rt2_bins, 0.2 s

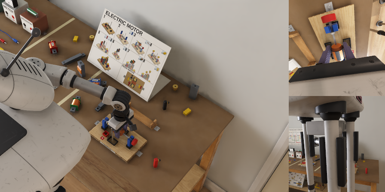R 580 -6 871, 1 0 -100, -100 1 -1, 39. Base. Camera -135 -620 2277, 52 37 -77, 63 -78 5

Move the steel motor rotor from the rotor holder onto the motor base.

0 128 128 124 128 128 128 186 128 128 128
